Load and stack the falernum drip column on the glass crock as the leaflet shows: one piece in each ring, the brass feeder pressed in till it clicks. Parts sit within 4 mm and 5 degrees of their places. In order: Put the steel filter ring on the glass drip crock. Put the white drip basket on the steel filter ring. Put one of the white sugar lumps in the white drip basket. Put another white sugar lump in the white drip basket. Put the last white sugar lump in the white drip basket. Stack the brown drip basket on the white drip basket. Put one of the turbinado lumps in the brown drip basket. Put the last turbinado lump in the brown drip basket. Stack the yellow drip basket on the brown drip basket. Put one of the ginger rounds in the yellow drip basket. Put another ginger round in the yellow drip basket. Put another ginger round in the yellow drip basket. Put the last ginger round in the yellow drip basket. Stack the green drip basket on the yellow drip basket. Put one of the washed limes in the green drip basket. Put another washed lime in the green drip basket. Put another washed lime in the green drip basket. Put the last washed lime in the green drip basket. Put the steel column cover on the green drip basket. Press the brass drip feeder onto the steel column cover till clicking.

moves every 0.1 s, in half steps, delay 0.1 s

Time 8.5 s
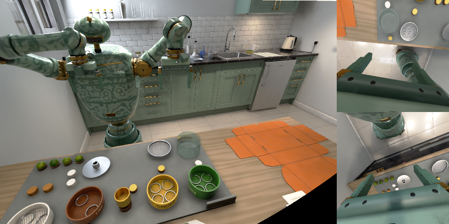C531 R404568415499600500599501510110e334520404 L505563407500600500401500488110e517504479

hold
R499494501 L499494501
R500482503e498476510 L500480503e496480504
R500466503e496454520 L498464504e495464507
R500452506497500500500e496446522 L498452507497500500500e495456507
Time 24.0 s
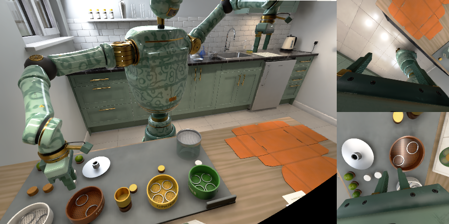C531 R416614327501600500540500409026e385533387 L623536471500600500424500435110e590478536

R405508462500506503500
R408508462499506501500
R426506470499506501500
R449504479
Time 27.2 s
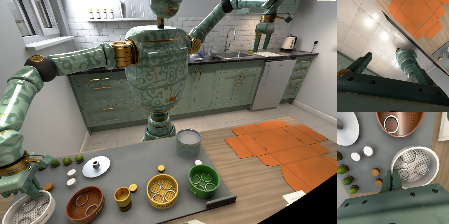C531 R396614321500600500532500405004e384533387 L623536471500600501424500435110e590478536

R590482553501508499500
R591488555501508499500
R591490555500508497500
R592490556500510497500
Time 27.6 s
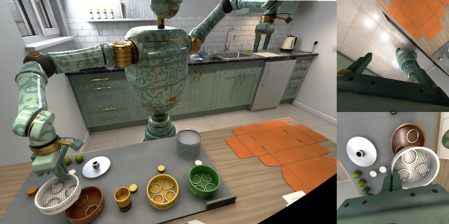C531 R414609332499600500525500403004e381531391 L623536471500600501424501435110e590478536

R590490556501510499500
R588490555501508499500
R591490555501506499500
R591492555501508499500
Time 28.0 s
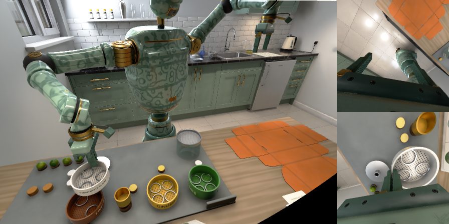C531 R435607344500600499518499402003e383531389 L623536471500600501424501435110e590478536

R590490553501508499500
R588490555501508499500
R591490555499508499500
R591488555499508499500e557502453
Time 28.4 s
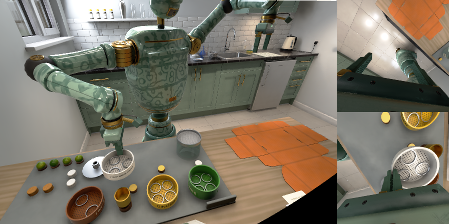C531 R455605356500600500512500401003e390533381 L623536471500600501424501435110e590478536

R590488556501508499500e567498452
R590488553501508499500e576496452
R588490555501508499500
R588488555501508499500
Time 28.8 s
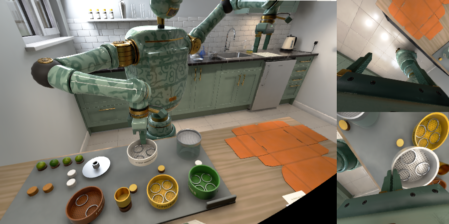C531 R475603368500600500506500400003e405533371 L623536471500600501424501435110e590477536

R588490555501508499500
R588490555499508499500
R588488555499508499500
R590488556501508499500
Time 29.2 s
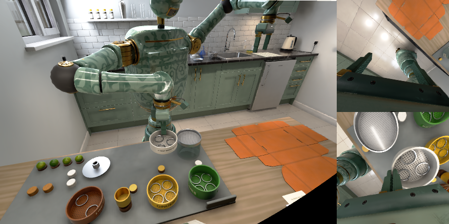C531 R495601379500600500500500400003e426534362 L623536471500600501424501435110e590477536

R588490555501508499500
R584488550499508499500
R568490541499506499500
R547492530501504499500
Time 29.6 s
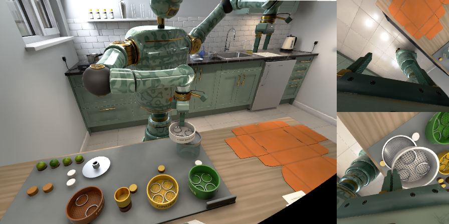C531 R514599391499600500493500400003e450536361 L623536471500600501424501435110e590477536

R522496515501502499500
hold
hold
hold
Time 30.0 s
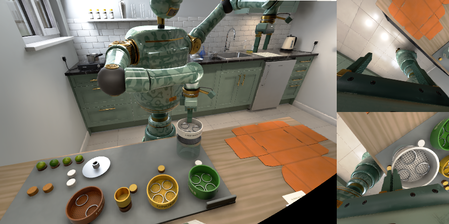C531 R521598395500600501491501400003e457537362 L623536471500600501424500435110e590477536

hold
hold
hold
R503514500497508500500
R506528500497512500500
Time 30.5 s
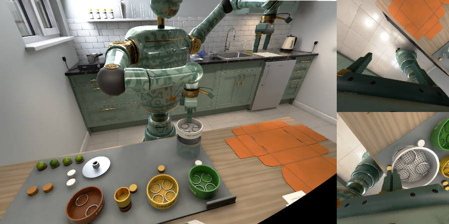C531 R521598394500600500490500400003e457537362 L623536471500600500424500435110e590477536

R503528500500508500500
R500522500
R499518501
R499514501
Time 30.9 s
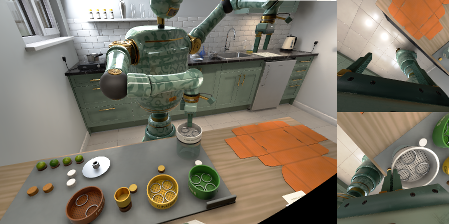C531 R521604394500600500485500401003e458540362 L623536471500600500424500435110e590477536

R500506500
R500502500500500500515
hold
hold
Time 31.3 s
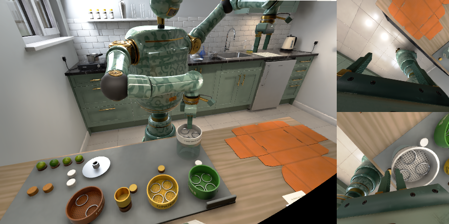C531 R521606395500600500485500401018e458541363 L623536471500600500424500435110e590477536

hold
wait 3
R500474500
R496450498500500500523
R479452495
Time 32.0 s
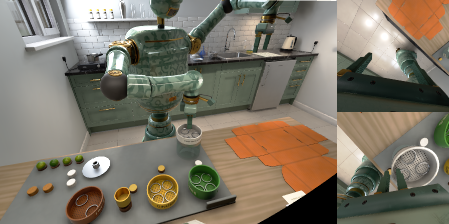C531 R522604394500600500485500401018e458540362 L623536471500600501424500435110e590478536

R458470487500502500500
R433490474
R415504467500502500500
R407514466
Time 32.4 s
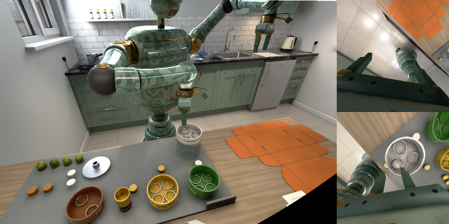C531 R513597391500600500485500401041e447536361 L623536471500600500424500435110e590478536

R405520465499504501500
R408520465
R407520466
R407520466501502501500
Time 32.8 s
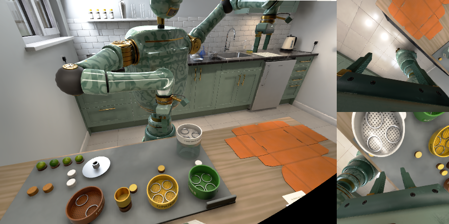C531 R492601384501600500482500402041e423536363 L623536471500600500424500435110e590478536

R405520465
R405522465499502501500
R407520466499502501500
R408518465499502501500
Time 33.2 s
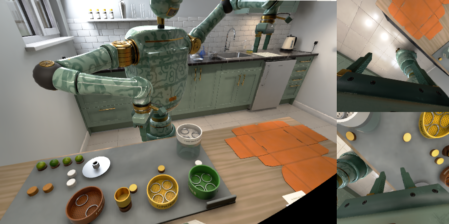C531 R471606376500600500481500402041e400535373 L623536471500600500424500435110e590478536

R408520465
R405520465500502500500
R405520465500504500500e444488560
R405520465e452494557
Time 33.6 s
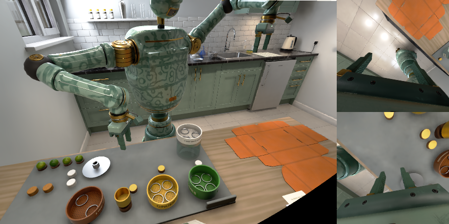C531 R450610369501600500480500402041e384532387 L623536471500600500424500435110e590478536

R407520466499502501500
R407520466
R408520468500502503500
R408518465
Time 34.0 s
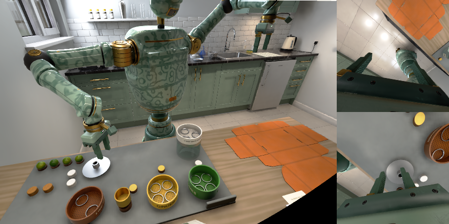C531 R429615361501600500478500402041e375530399 L623536471500600500424500435110e590478536

R405518465500504500500e486496526
R407520466e488504525
R412518469499502501500
R430514474
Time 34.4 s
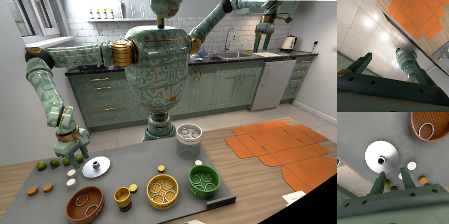C531 R408619354501600500476501403041e372529405 L623536471500600500424500435110e590478536

R453508481
R476504492
hold
hold
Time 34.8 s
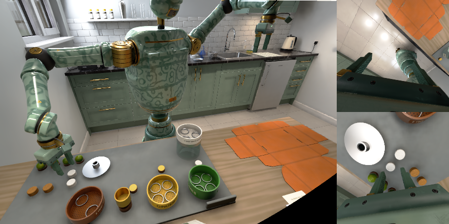C531 R397622350500600500476500403041e372529406 L623536471500600500424500435110e590478536

hold
hold
R504520504
R507540510500502500497
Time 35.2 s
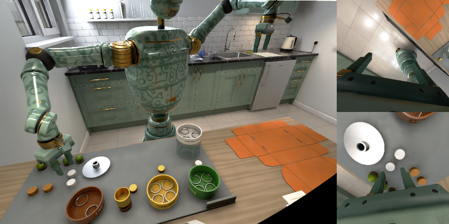C531 R397622350500600500476500403041e372529406 L623536471500600500424500435110e590478536

R505542506
R503532503500500500497
R500516503
R500504503500500500497
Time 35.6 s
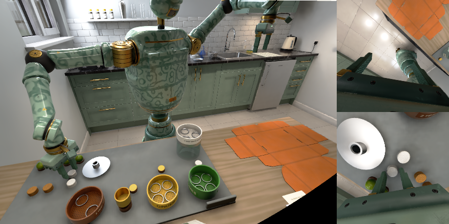C531 R398630351500600500475500403035e374530402 L623536471500600500424500435110e590478536

hold
R500500500499500499497
hold
R500498500500500500497
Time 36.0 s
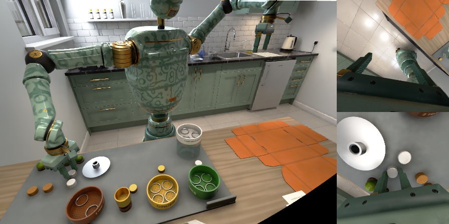C531 R398631351500600500475500403030e374531402 L623536471500600500424500435110e590478536

hold
hold
R500500500500500500496
R500500500500500500509
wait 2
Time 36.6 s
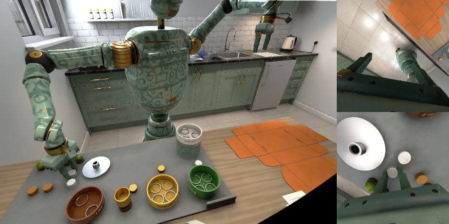C531 R398631351500600500475500403029e374531402 L623536471500600500424500435110e590478536

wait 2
R506472503500498500500e491498517
R517444506e488492525
R545438513500496500500e491490519
R574444519500494500500
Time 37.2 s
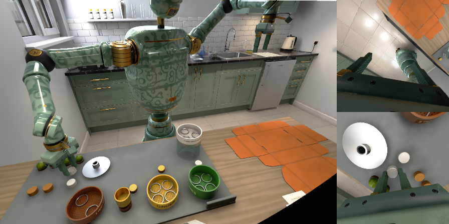C531 R400625352500600500476500403029e372530405 L623536471500600501424501435110e590478536

R593456521500494500500
R599470526503496500500
R602474526501494499500
R602478526501494499500
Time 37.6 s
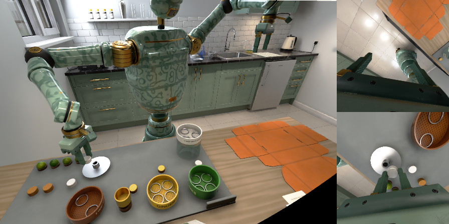C531 R419615356500600500480500402029e374529403 L623536471500600501424500435110e590478536

R604478527501494499500
R602478526500494500500
R602478526500494500500
R602478526501494499500
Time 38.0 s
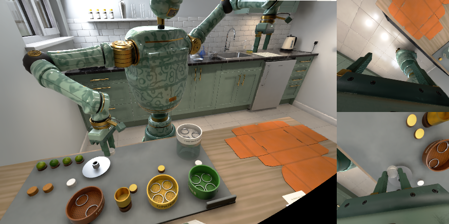C531 R442610361500600500484500401029e381531391 L623536471500600501424501435110e590478536

R602476526501494499500
R604476527e574510435
R599478526499496499500e583504440
R602476526499494499500
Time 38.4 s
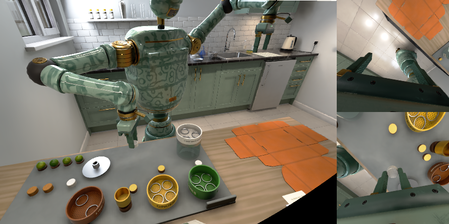C531 R465605367499600500488500401029e395534377 L623536471500600501424501435110e590478536

R601478527501494499500
R601478527501494499500
R601476527501494499500
R601476527501494499500
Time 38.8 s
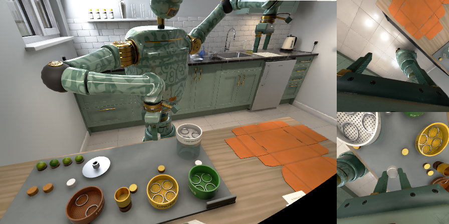C531 R487600372500600500492500400029e416535365 L623536471500600501424501435110e590478536

R601476527499494499500
R601478527499494499500
R602484526501494499500
R595492524501494499500
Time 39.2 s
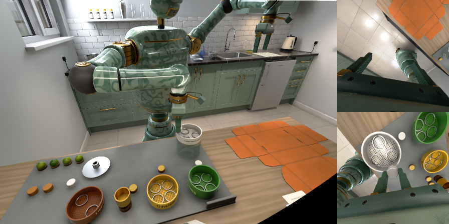C531 R510595378500600500497500400029e440534360 L623536471500600501424501435110e590478536

R570506517499494499500
R542518510
R517516504
hold
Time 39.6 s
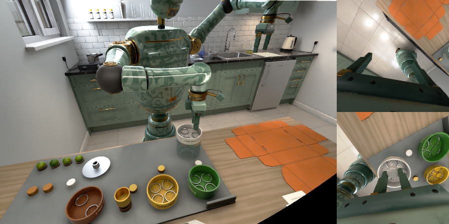C531 R526596381499600500501500400029e457535362 L623536471500600501424500435110e590478536

hold
R499500501
hold
hold
hold
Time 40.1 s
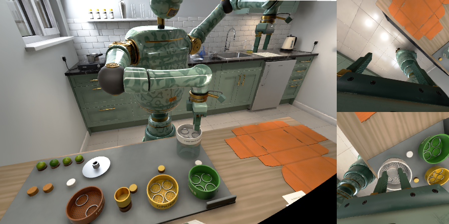C531 R527597382500600500501500400029e458536362 L623536471500600500424500435110e590478536

hold
hold
R497498500
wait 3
R500516500
R499534501
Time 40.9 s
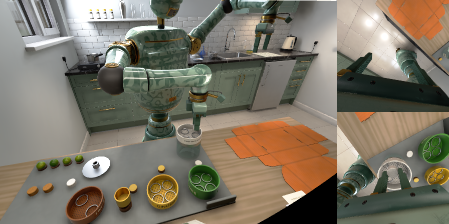C531 R526597381500600500501500400029e457536362 L623536471500600500424500435110e590478536

R499536501
R500530500
R500522500
R499516501
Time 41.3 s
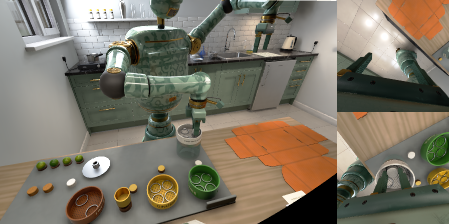C531 R526604381500600500501500400029e458540362 L623536471500600500424500435110e590478536

R499508501
R500502500500500500510
R500500500500500500505
hold
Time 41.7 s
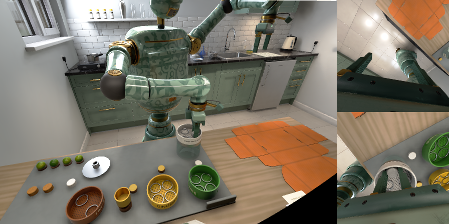C531 R526607381500600500501500400039e458541362 L623536471500600500424500435110e590478536

hold
hold
hold
R500486500
R499474501
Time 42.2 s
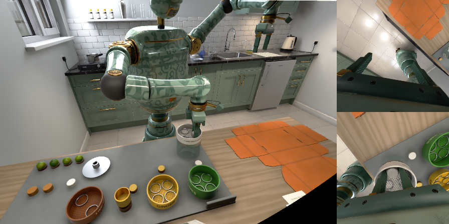C531 R526606382500600500501500400034e458541362 L623536471500600500424500435110e590478536

R499462501
R497456497500502500507
R501458483501518504500
R503466468501536510500
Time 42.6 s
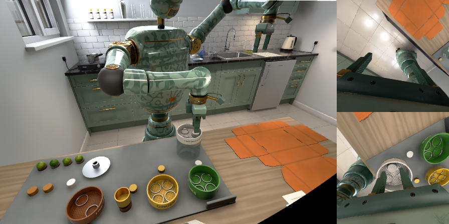C531 R526598381500600500498500400041e457537362 L623536471500600500424500435110e590478536

R503478453504548513500
R504488448505554514500
R502498446505556514500
R502508449505556514500
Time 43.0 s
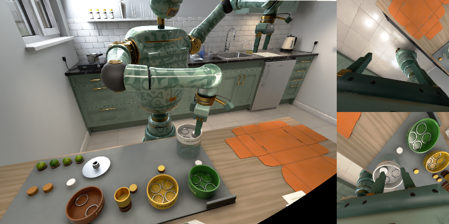C531 R527594370490599505461501408041e460534362 L623536471500600500424500435110e590478536

R503530459507554513500
R504554469509552510500
R504574480508550509500
R500584489507544507500
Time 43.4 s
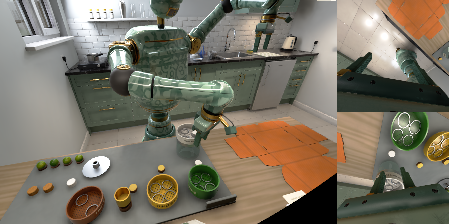C531 R528602362485597517427501432041e465538364 L623536471500600500424500435110e590478536

R500572497507532505500
R499550501504520502500
R500526503500510500500
hold
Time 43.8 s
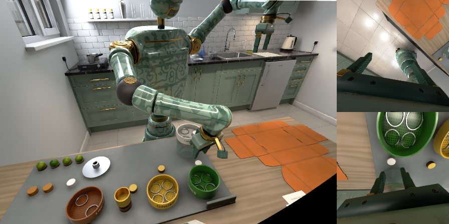C531 R528616361486596524414500449041e468548366 L623536471500600500424500435110e590478536

hold
R499498499
hold
hold
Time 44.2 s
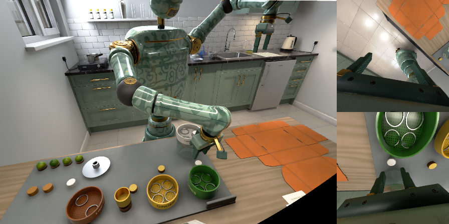C531 R528617361486596524414500450041e468549366 L623536471500600500424500435110e590478536

hold
R500518500
R500536500
R501548501
R500550500500500500497
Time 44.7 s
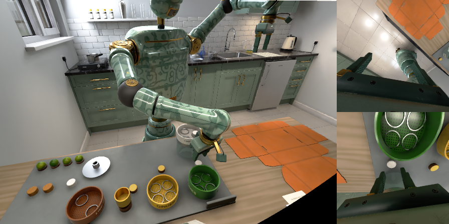C531 R528621361486596524414500450041e468551367 L623536471500600500424500435110e590478536

R499540501
R500526500500500500497
R501514501
R499504501499500499497
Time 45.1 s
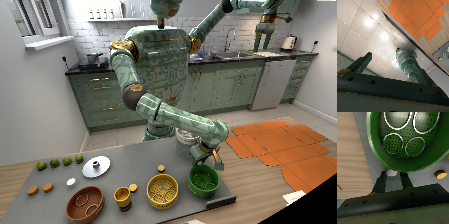C531 R528630361486596524414500450035e471555370 L623536471500600500424500435110e590478536

hold
R500498500500500500497
hold
R500498500500500500497
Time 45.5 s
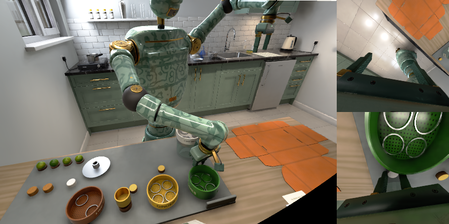C531 R528630361486596524414500450029e471556370 L623536471500600500424500435110e590478536

hold
hold
R499500501500500500496
R499500501500500500509
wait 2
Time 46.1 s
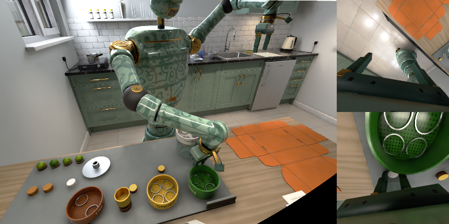C531 R528630361486596524414500449029e470556370 L623536471500600500424500435110e590478536

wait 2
R500472500
R500442500
R500416500
R499402501
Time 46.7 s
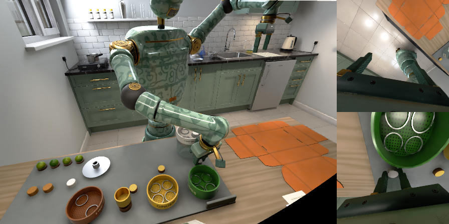C531 R528624361486596524414500449029e469552368 L623536471500600500424500435110e590478536

R498398504
R495400510
R491408519
R483422532
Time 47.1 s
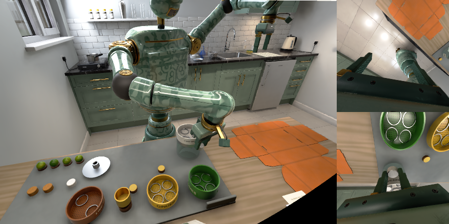C531 R528602362487596524414500450029e465540364 L623536471500600500424500435110e590478536

R474456551
R467492568
R463514580e463530496
R460520583e465534497
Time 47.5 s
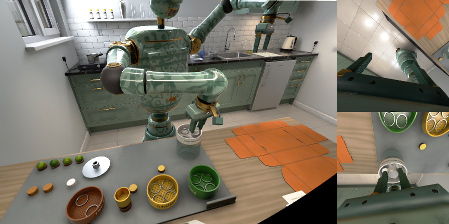C531 R523592372487596523414500450029e458536362 L623536471500600500424500435110e590478536

R466518569e475528499
R477512549
R489508526
hold
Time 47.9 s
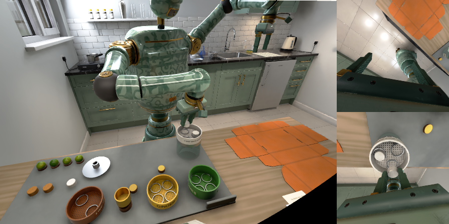C531 R516596387486596524414500450029e452542362 L623536471500600500424500435110e590478536

hold
hold
hold
R500518503
R498534504
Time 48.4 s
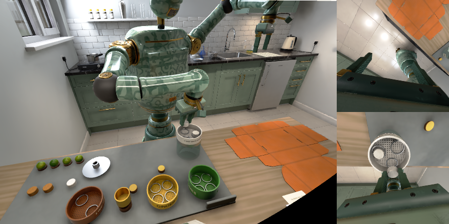C531 R515596388486596524414500450029e452543362 L623536471500600500424500435110e590478536

R499538501
R500532500
R500524500
R500516500
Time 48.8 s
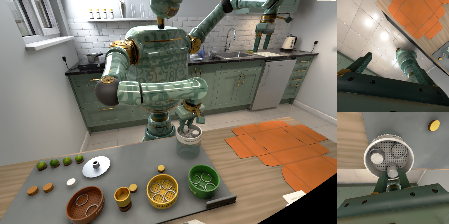C531 R515604388486596524414500450029e452547363 L623536471500600500424500435110e590478536

R499508501
R499502501500500500510
R499502501500500500505
hold
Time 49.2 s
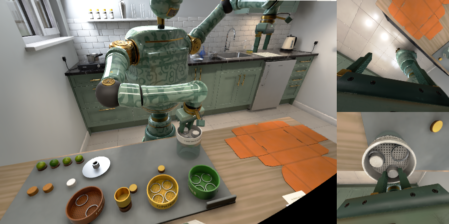C531 R515606388486596524414500450034e452548363 L623536471500600500424500435110e590478536

hold
hold
hold
R500486500
R500474500
